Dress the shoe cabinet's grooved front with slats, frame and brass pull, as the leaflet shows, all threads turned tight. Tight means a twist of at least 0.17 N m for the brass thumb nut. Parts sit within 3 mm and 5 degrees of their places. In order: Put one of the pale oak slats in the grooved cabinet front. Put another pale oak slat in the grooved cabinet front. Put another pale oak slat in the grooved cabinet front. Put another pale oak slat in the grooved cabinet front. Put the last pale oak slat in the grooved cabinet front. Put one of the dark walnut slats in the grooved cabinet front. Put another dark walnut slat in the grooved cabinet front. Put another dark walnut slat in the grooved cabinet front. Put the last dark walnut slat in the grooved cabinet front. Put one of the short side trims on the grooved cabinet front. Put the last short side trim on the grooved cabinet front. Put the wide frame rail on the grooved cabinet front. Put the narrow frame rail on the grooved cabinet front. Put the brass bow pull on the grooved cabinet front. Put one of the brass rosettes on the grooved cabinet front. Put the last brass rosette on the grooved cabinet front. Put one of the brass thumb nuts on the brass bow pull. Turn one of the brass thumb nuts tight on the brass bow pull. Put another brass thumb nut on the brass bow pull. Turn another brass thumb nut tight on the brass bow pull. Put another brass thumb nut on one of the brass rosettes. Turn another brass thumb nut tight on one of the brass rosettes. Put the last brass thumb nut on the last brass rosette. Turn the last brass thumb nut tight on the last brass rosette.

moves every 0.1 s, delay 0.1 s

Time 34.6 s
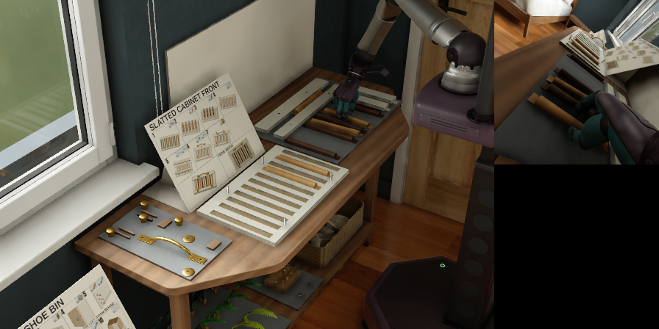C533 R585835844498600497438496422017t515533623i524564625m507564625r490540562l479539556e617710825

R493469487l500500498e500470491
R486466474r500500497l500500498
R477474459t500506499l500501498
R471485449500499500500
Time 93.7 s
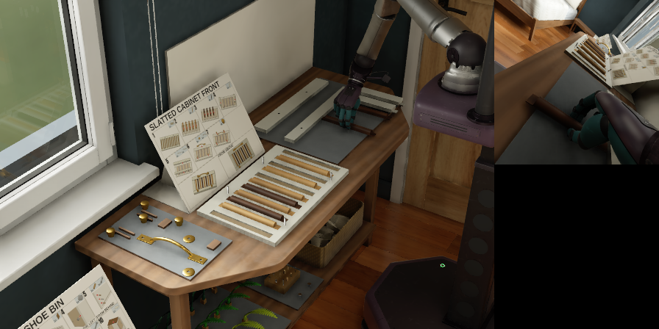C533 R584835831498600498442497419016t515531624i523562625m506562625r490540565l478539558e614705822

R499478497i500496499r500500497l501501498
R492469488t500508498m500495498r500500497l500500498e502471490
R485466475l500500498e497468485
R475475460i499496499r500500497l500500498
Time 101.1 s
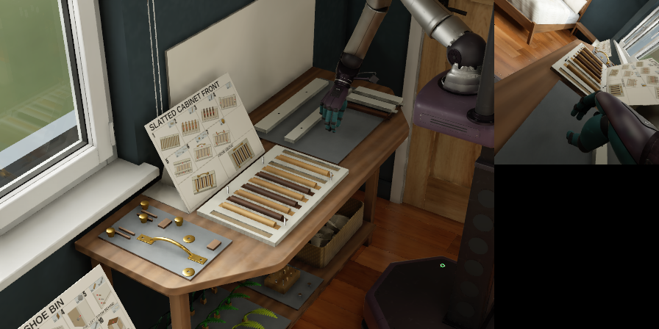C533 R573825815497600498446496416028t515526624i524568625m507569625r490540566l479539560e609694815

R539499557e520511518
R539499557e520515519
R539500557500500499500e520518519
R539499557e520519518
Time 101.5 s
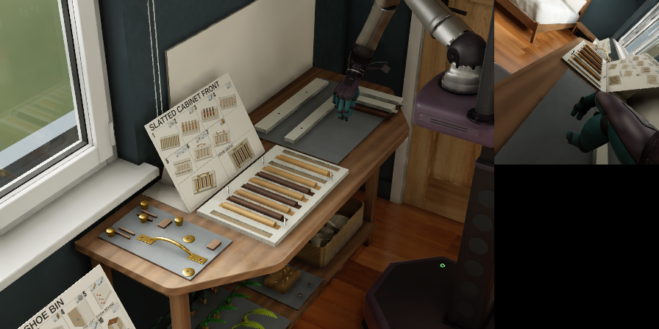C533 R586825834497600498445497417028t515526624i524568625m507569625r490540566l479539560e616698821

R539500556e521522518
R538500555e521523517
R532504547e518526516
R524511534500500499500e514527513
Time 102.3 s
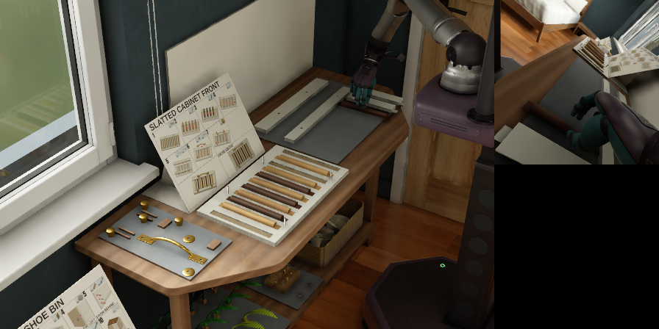C533 R602829858498600497445497417028t515526624i524568625m507569625r490540566l479539560e625711829

hold
hold
R504505500i500499500
R507510501t500504499i500497499m500497499r500500499l500500499
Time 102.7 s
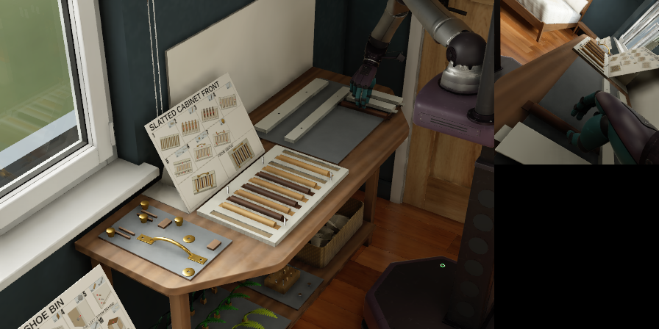C533 R602829858498600497445497417028t515526624i524568625m507569625r490540566l479539560e625711829

R507515501t500503500i500497500m500497500r499500500l500501500
R504516500500500501500t500503500m500498500r500500499
R501512499t501506499i499497499m499497499r500500497l500500498
Rt500500501i500499500m500499500r500501500l500499500
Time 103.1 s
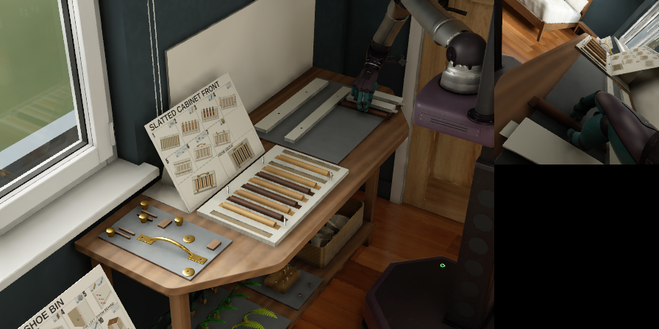C533 R603834858498600497445496417021t515529624i524565625m506566625r490540565l479540559e626716830

Ri500501500r500500501
Rt500496501i500498501m500497501
Rt500498500i500496500m500496500
Rm500495500
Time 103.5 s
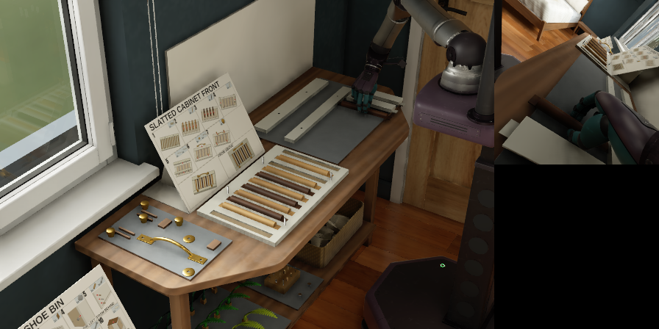C533 R603835858498600497445496417020t515528625i524563626m506563625r490540566l478539559e626717830

Ri500495500m500495500
Ri500495500m500495500
Ri500495500m500500499
Rt500503499i500499499m500499499
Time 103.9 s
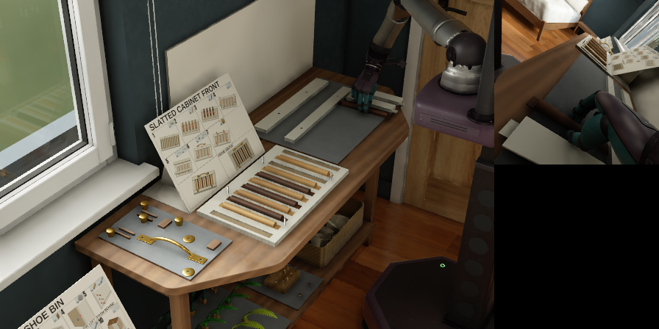C533 R603835858498600497445496417018t515526625i524558626m506559625r490540566l478539559e626716830

Rt501509498i500499499m500498499r500500499l500501499
R500498499t501512498i499497499m500495499r500500497l501500497
R500489499i499496499l501501497
R499478496t500509498i499495498r500500497
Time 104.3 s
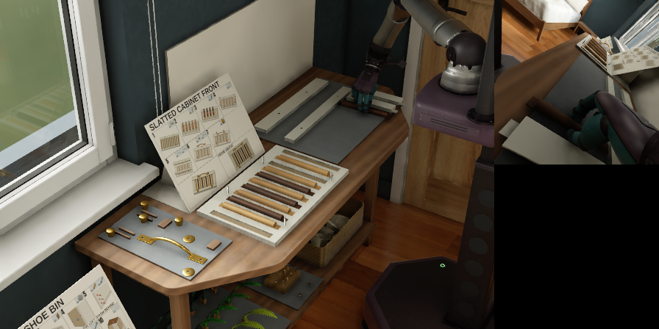C533 R603834858498600497445496417016t515528624i524559626m507559626r490540563l479539557e626716830

R492468486m499494497r500500497l501501497
R484466473e492459487
R474474459t501509498i499496499r500500497e485461483
R468486449m500496498r500500497l500500498e483468482
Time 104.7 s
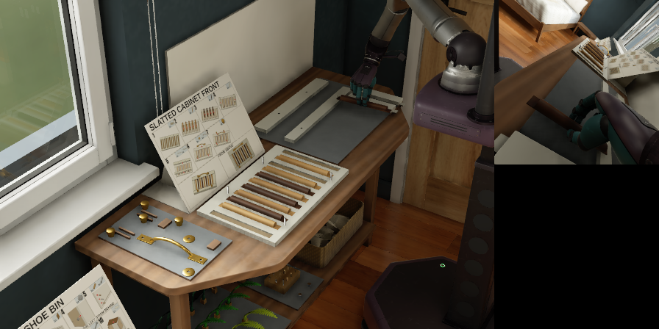C533 R599824852498600498445497417016t515528625i524558625m506558625r490540560l479540554e623704826

R464495443e479475481
R463498441e479480482
R463499442r500501498l500501498e479482482
R463499442e479485482
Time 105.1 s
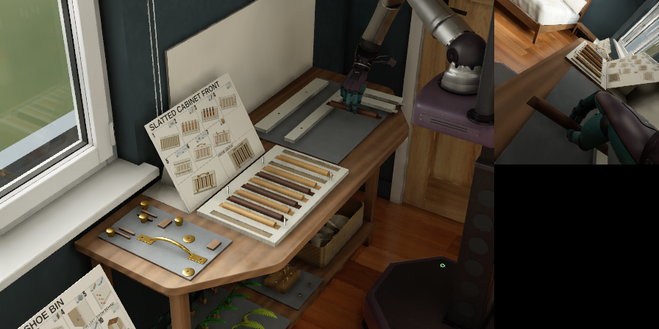C533 R587823833498600497445497417016t515528625i523559625m507558625r490540558l479540552e616696820

R463499442500501500500e479487481
R463499441r499501499l500501499e479489481
R463499441e479491481
R463499442e479493481
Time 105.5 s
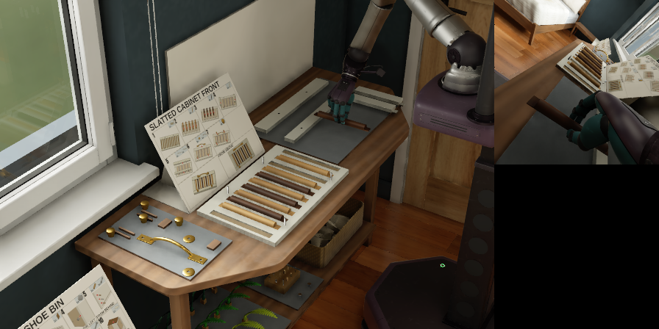C533 R574823813498600497444497417016t515528625i524559625m507558625r490541556l478542551e609692814

R463499442r500502500e479495481
R463499442e478497480
R463499442e478498480
R464499442e478500479
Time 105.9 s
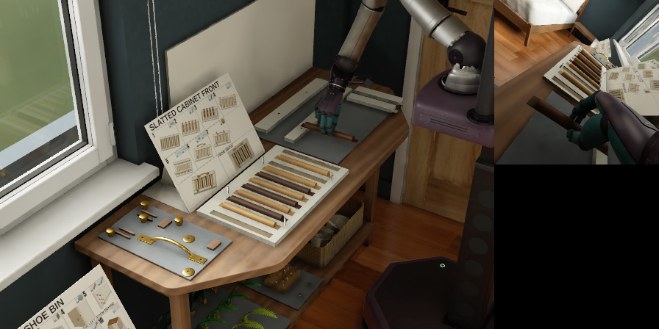C533 R560823792498600497444497417016t515528625i524559625m507558625r490543556l478542551e602690807

R463499442e477501478
R464499442e477503477
R463499442e476504476
R464500442e476506475
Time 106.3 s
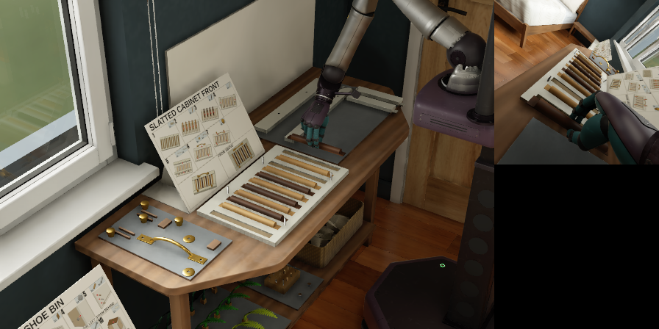C533 R547824772498600497444497417016t515528625i523559625m507558625r490543556l478542551e594691799

R465504444e476510476
R469509449
R478517464
R487521479
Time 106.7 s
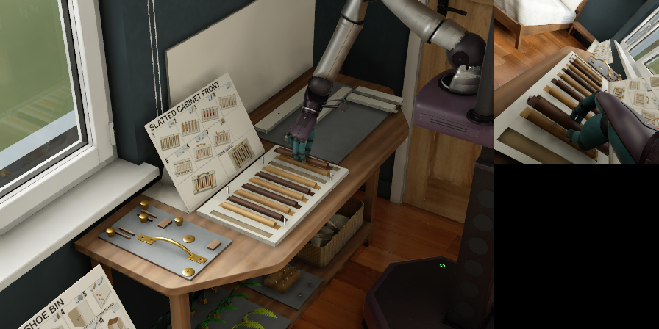C533 R537826757498600497444497417016t515528625i524559625m507558625r490543556l478542551e586695791

R495517492
R499509497
hold
hold
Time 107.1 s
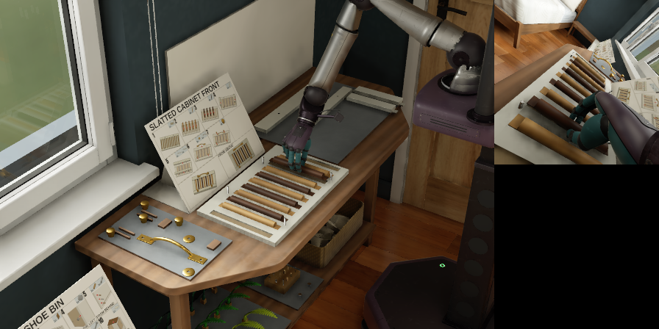C533 R536831755498600497444497417016t515528625i524559625m507558625r490543556l478542551e584700791

hold
hold
Rt499509498m499495498r500500499
R502499501
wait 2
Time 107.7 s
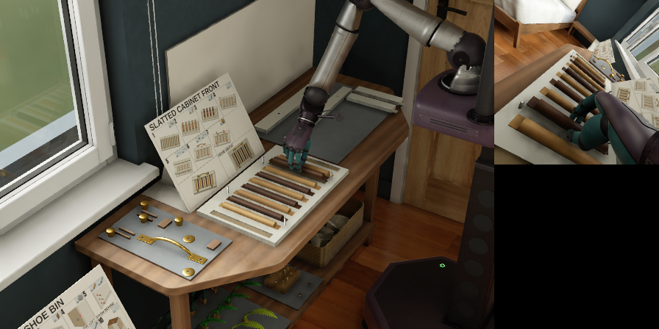C533 R536831755498600497444497417016t514528625i523558625m506558625r490543556l478542550e584700792

R502499501
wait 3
R499500499501501501500
R498502498502502503500
R498505498
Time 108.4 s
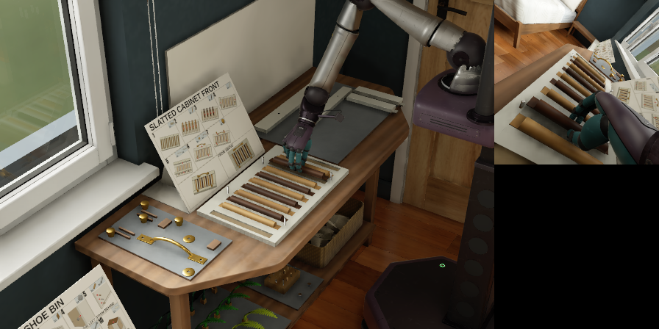C533 R536831755497600498444497417016t514528625i523558625m506558625r490543556l478542550e584700792

R500506499502501502500
R501505499
hold
R501500500
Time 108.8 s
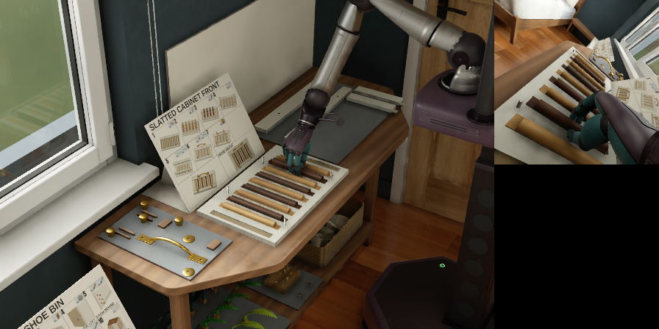C533 R535833755495600500443497418016t514528625i523558625m506558625r490543556l478542550e585702794

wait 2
Rt501505499i500499500m500497499
Rt499500500i500499500m500499500
Rt500498500i500502500m500502500
Rt500496500i500503500m500504500
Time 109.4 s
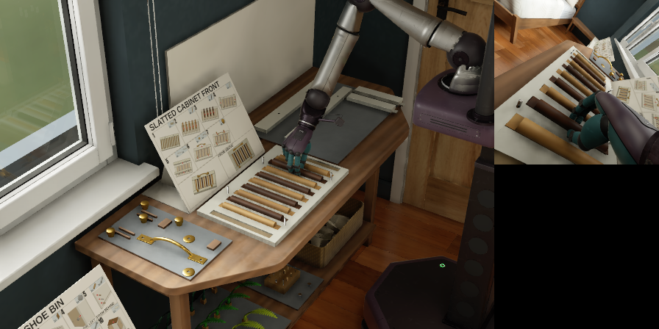C533 R535833755495600500443497418017t514527625i524559626m506559625r490543556l478542550e584702794

hold
Rt500498500i500502500m500502500
hold
Rt500502500m500501500
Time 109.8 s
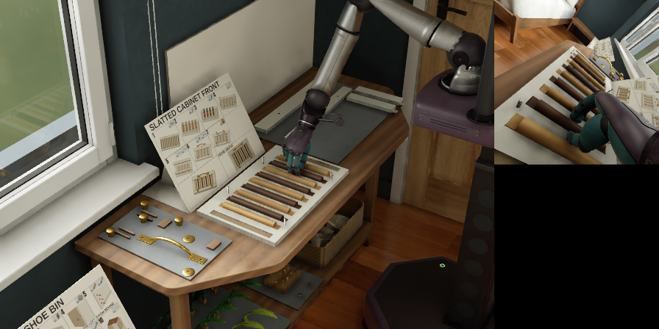C533 R535833755495600500443497418022t514525625i524562625m506562625r490543556l478542550e585702794

R501499500
hold
R502493501
R503483502m500501500
R509476512t500491500i500514500m500514500r500499504l501498502
R518475526t500490500i500515500m500514500l500498505e517475508
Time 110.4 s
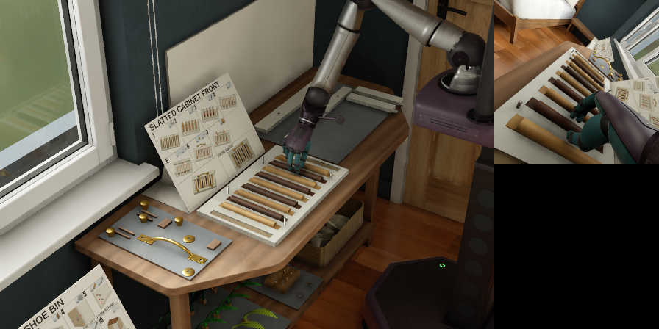C533 R536829756495600500443497418025t514524625i524564626m506565625r490543556l478541551e586698793

R528482542t501492500r500498507l500499504e523479517
R534489551l500499506e524486522
R537496555499500499500r500500504e523491522
R538499556r500500502l501499504e523493522
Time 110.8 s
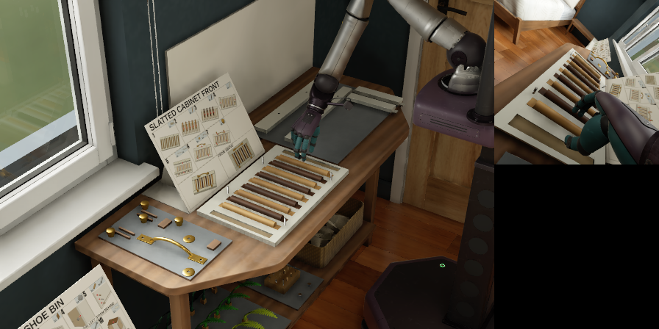C533 R545824771495600500443497418045t515517625i524577625m506577625r490541563l478539557e594692800

R539500556r500500502e522497521
R539500557e522497520
R538499557500499499500r500500502e520499518
R538499557e520500518
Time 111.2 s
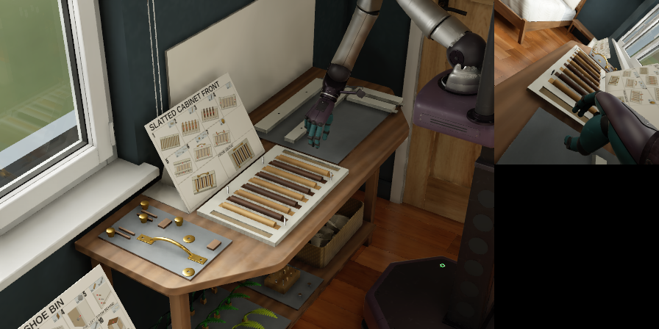C533 R558825790496600499443497418045t515516625i524577625m506577625r490541565l479539559e601691807

R538499557
R538500557
R538500556
R538500556499500499500e518509517
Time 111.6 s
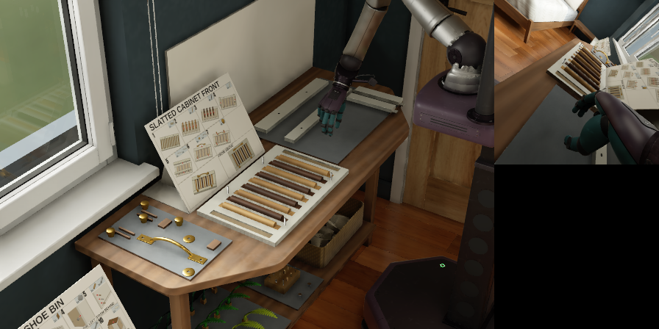C533 R570824809496600499444497418045t515516625i524577625m506577625r490541566l479539559e608691813

R538500556e519511518
R538500556e520513519
R538500557e519514518
R538500557500499499500e519517518
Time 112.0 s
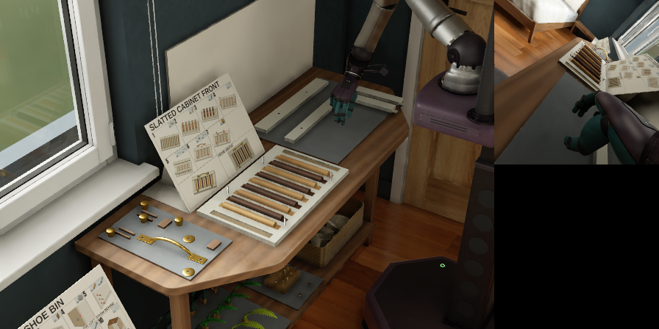C533 R583824828497600498444497418045t515516625i524577625m506577625r490541566l479539559e615695819

R538500556e518519517
R537499556e520520517
R537499556e520523517
R537500556e523526518
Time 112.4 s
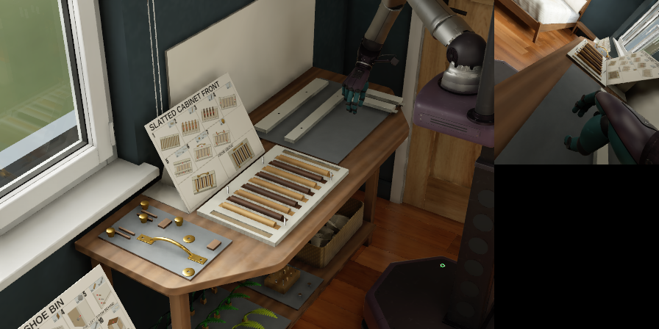C533 R595824847498600498444497417045t515516625i524577625m506577625r490541566l479539559e621702825

R538500555
R537500554500500499500
R531504545
R522511533e507535508
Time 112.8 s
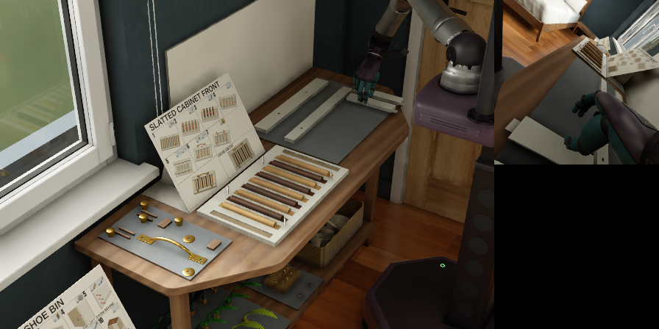C533 R607825866498600497444497417045t515516625i524577625m506577625r490541566l479539559e629712831

R513513518e502528505
Re498517502
hold
hold
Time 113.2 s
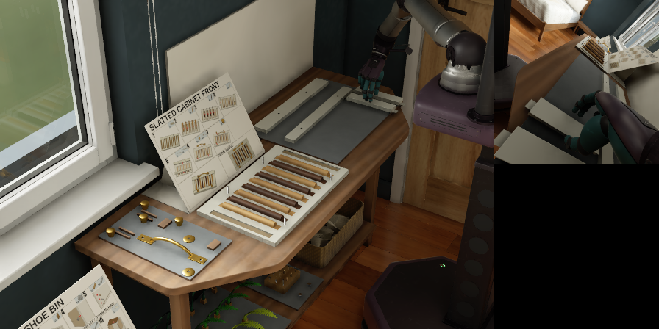C533 R611828871498600497444497417045t515516625i524577625m506577625r490541566l479539559e629719832

R500500499
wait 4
R500499498
hold
hold
